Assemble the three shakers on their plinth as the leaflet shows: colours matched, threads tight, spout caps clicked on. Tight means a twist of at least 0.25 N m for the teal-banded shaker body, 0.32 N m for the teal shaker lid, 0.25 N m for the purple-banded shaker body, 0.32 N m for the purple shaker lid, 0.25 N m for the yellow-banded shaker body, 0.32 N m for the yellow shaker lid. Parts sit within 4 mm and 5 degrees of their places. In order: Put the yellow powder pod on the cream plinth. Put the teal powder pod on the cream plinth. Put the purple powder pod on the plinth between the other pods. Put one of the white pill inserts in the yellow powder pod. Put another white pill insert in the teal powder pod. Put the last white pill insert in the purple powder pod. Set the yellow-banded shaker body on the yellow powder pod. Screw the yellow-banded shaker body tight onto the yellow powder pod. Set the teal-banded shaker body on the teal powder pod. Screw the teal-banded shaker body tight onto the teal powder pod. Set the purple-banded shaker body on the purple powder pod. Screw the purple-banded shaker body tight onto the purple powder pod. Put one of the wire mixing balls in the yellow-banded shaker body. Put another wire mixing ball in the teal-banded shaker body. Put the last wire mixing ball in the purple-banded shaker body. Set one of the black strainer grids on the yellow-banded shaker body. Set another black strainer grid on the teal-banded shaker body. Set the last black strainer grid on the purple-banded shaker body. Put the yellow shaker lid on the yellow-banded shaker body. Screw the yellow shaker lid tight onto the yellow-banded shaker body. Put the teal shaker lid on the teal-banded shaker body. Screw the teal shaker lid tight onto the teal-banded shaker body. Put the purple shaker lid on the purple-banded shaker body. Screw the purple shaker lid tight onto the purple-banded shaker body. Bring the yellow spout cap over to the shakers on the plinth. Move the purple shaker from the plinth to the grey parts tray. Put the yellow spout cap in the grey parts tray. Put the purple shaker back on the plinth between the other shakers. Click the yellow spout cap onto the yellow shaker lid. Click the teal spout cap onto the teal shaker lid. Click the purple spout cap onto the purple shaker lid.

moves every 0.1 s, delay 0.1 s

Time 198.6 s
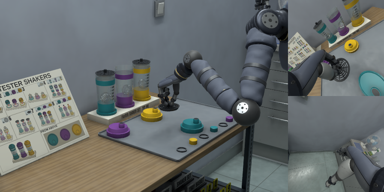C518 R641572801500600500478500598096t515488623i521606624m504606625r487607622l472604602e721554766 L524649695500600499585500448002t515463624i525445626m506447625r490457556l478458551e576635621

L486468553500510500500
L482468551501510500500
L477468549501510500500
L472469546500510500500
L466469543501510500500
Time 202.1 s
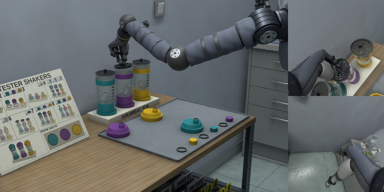C518 R641572801500600500478500598096t515488623i521606624m504606625r487607622l472604602e721554766 L475625753506600505554501416002t515463623i524445626m505447625r490457556l478458551e532603672

L503501498503500507500
L503502499
L503504499
hold
hold
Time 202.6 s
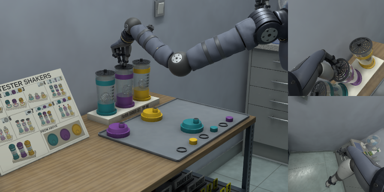C518 R641572801500600500478500598096t515488623i521606624m504606625r487607622l472604602e721554766 L476627752499600507554507416002t514463624i524445625m505447625r490457556l478458551e533606668

hold
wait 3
L500499499
hold
hold
L501500500
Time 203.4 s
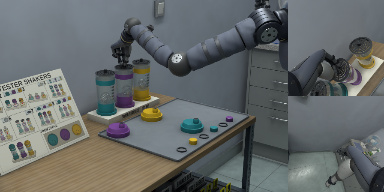C518 R641572801500600500478500598096t515488623i521606624m504606625r487607622l472604602e721554766 L476626752499600507554506416002t514463624i524445625m505447625r490457556l478458551e533606667

hold
Lt501493498i499507498m500502499
Lt501500500i500501500m500501500
Lt500501500i500498500m500498500
Lt500503500i499497500m500497500
Lt500503500i500496500m500496500
Lt500508500i500492499m500489500r500501502l500501501
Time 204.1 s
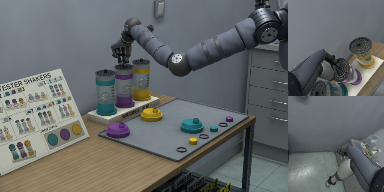C518 R641572801500600500478500598096t515488623i521606624m504606625r487607622l472604602e721554766 L476626752499600507554506416009t514466624i524441626m505444625r490457556l478458551e533606667

Lt500506500i500493499r500503503l501503503
Lt500503500m501494500r500502506l500502505
Lr500501504
Ll500500502
L500496500498500500500r500500502l500499503
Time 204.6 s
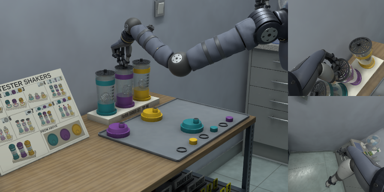C518 R641572801500600500478500598096t515488623i521606624m504606625r487607622l472604602e721554766 L476626752499600507554506416022t514472624i524434625m506435625r490459561l478461556e533606667

L500490500494500500500t501500500
L505483496493503500500r500500502
L514477488496509500500r500500502l501500501
L525479478499516500500t500510500i500491500m500490500r500500502
L535488469500523500500t500518500i500483500m500482500r500500502
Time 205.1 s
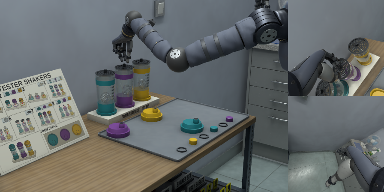C518 R641572801500600500478500598096t515488623i521606624m504606625r487607622l472604602e721554766 L480619748500600500546500411022t515472624i524434625m506435625r490460564l478460558e531602664

L539502467500525499500t500524500i500476500m500476500l500501501
L537517469500524499500t500526500i500474500m500474500
L531533475500520499500t500522500i499479500m500476500
L522546482499515499500t500516499
L515553486499511499500i500493499
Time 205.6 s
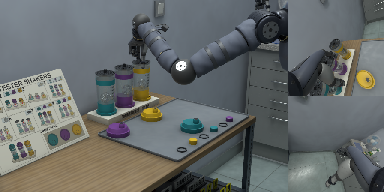C518 R641572801500600500478500598096t515488623i521606624m504606625r487607622l472604602e721554766 L499627733499600501507501400094t515507624i524398625m506398626r490460566l478461559e538614649

L513555488500508500500t500503499
L512554489500508500500
L512553489499508500500
L511545491500507500500
L508532494500504500500
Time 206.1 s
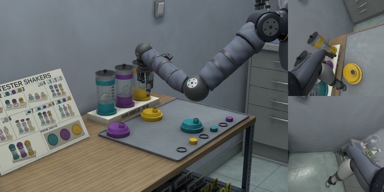C518 R641572801500600500478500598096t515488623i521606624m504606625r487607622l472604602e721554766 L506658726500600500489500401096t515512623i524396625m506394626r490460566l478461559e549626643

L505517497500502500500
L502507498
hold
hold
hold
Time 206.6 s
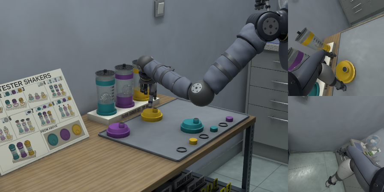C518 R641572801500600500478500598096t515488623i521606624m504606625r487607622l472604602e721554766 L507663726500600500487500401096t515512623i524396625m506394626r490460566l478461559e550627642

hold
L500508501
L500517501500500499500
L501525501
L501527500
L500522500
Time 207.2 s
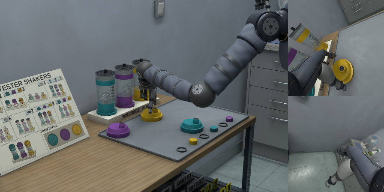C518 R641572801500600500478500598096t515488623i521606624m504606625r487607622l472604602e721554766 L507672726501600500487500401096t515512623i524396625m506394626r490460566l478461559e552630644

L500515500
L500509499
L501506499t500491502i500504501m500504500
L500504500t500490502i500505501m500511500
Li500504500m500510500
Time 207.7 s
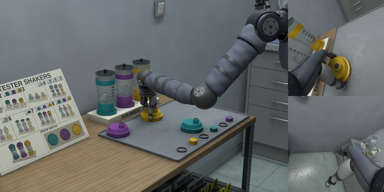C518 R641572801500600500478500598096t515488623i521606624m504606625r487607622l472604602e721554766 L507678726501600500487500401093t515507624i524400626m506399626r490460566l478461559e554631644

L500501500t500492502i499500500m500500501
Lt500476503i499506502m500504501r500500498l501500498
Lt501461501i499513502m500511500r500500497
Lt502460500i499517503m500515500l501500497
Lt502462499i499519503m500517499r500500497
Lr500500497l501500497
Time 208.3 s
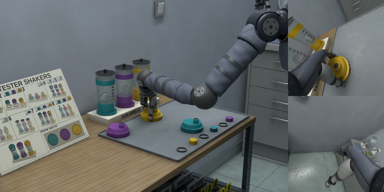C518 R641572801500600500478500598096t515488623i521606624m504606625r487607622l472604602e721554766 L507678726500600500487500401088t515503625i524399626m506400626r490460563l479461556e554631644

L500500501m500518500
L500494501r500500497l500500498
L500486501l500500498
L499473504500498501500
L498461508500495501500r499499498l500499498
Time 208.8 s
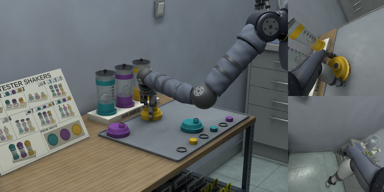C518 R641572801500600500478500598096t515488623i521606624m504606625r487607622l472604602e721554766 L507674726500600500488500401088t515503625i524399626m506400626r491460559l479461553e552629644

L497452513500492500500e489492507
L497446516500491499500
L497444517500491499500r500499499l500499499
L496445516500490500500
L496445516500490500500
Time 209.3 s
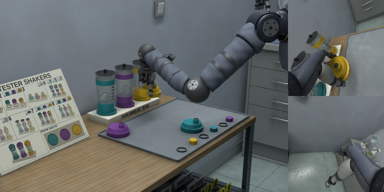C518 R641572801500600500478500598096t515488623i521606624m504606625r487607622l472604602e721554766 L505646734500600500503500400088t515503625i524399626m506400626r490459557l478459551e544622649

L497445517500490500500i498520503r500499499l500499499
L496447521500487500500
L495452526500484500500
L492466535500480500500
L490481542500475500500e494485540
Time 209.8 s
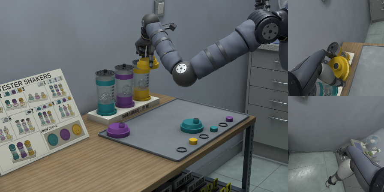C518 R641572801500600500478500598096t515488623i521606624m504606625r487607622l472604602e721554766 L503618746500600500529500404088t515503625i524399626m506400626r490458556l478458550e534609662

L490491545501473500500
L491496546501473500500
L491497545500474500500
L492497542500475501500
L495498532501481501500
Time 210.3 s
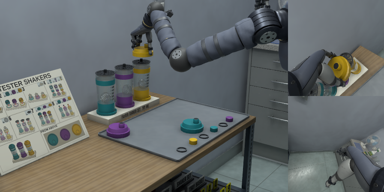C518 R641572801500600500478500598096t515488623i521606624m504606625r487607622l472604602e721553766 L496614772501600499574499433088t515503625i524399626m506400626r490458556l478458550e537603689

L497499521501488501500
L499500510500494501500
hold
hold
hold
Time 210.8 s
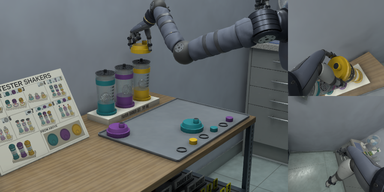C518 R641572801500600500478500598096t515488623i521606624m504606625r487607622l472604602e721553766 L495613777500600500581500442088t515503625i524399626m506400626r490458556l478458550e539602696

L500506500500500499500
L499512499500500497500
L497516499500500494500t501464499r500499500
L495518499500500493500
L496517500500500495500
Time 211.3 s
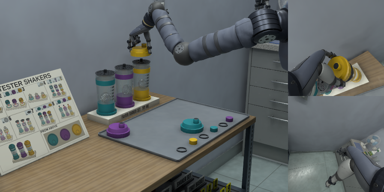C518 R641572801500600500478500598096t515488623i521606624m504606625r487607622l472604602e721553766 L495619777506600500581495442088t515503625i524399626m506400626r490457556l478458550e540603695

L498515500500500497500
L500510500500500498500
L501505500500499499500
L503502500499492500500
L505501500498485501500
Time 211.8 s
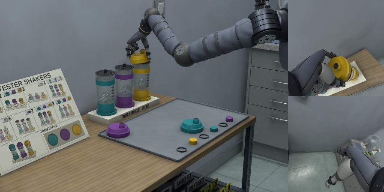C518 R641572801500600500478500598096t515488623i521606624m504606625r487607622l472604602e721553766 L494625777511599500584490446088t515503625i524399626m506400626r490457556l478458550e541604696

L506500500498480501500
L505500501498478501500
L504501501498477503500
L503502500498477505500
L502502500499477507500
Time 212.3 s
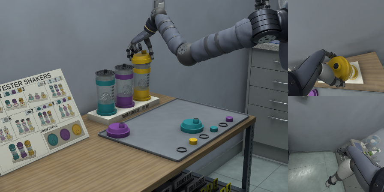C518 R641572801500600500478500598096t515488623i521606624m504606625r487607622l472604602e721553766 L496626777508600500598492480088t515503625i524399626m506400626r490457556l478458550e545605702

L502502500499477507500
L500502500499478505500
L498501500500480502500
L498501500500487500500
L499500500
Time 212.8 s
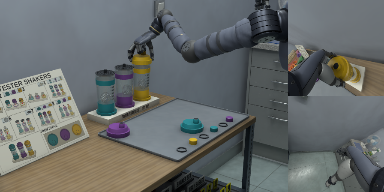C518 R641572801500600500478500598096t515488623i521606624m504606625r487607622l472604602e721553766 L496627777500600501598500521088t515503625i524399626m506400626r490457556l478458550e550602710

hold
hold
L500503499
L500507498500503500500
L499505498500517500500
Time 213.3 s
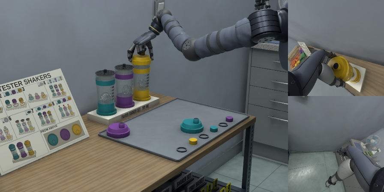C518 R641572801500600500478500598096t515488623i521606624m504606625r487607622l472604602e721553766 L496628777499600501598500521088t515503625i524400626m506400626r490457556l478458550e550603710

L499504498499533500500
L499505499499543500500e481513462
L499505499499548500500
L499505499500551500500
L500505500500551499500
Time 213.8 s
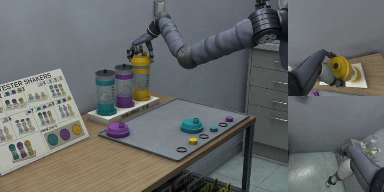C518 R641572800500600500478500598096t515488623i521606624m504606625r487607622l472604602e721554766 L496628777499600500584500446088t516503625i524400626m506400626r490457556l478458550e541608692

L499505500500551500500
L499505500500551500500
L499505500500551500500
L499505500500550500500
L499505500500546500500
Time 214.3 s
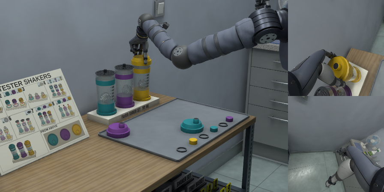C518 R641572800500600500478500598096t515488623i521606624m504606625r487607622l472604602e721554766 L496628777499600500515500401088t516503625i524400626m506400626r490457556l478458550e536601690

L499505501500541499500t499471500i499516502m501514500
L500503501500527499500t500489501i499506501m500505500
L500501501500511500500t500501500i500499500m500499500
L500500500t500501500i500497499m500497500
Lt500502500i500497499m500496500
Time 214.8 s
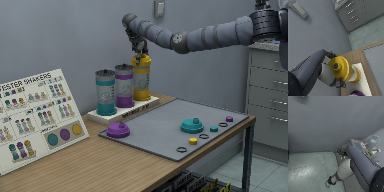C518 R641572801500600500478500598096t515488623i521606624m504606625r487607622l472604602e721554766 L496628777500600500467500406092t516506624i524399626m506400626r490457556l478458550e537592699

L500497500t500502500
L500495500500498500500m500498500
L500493500500485500500
L500491500500469500500
L500493499500458500500t500501500
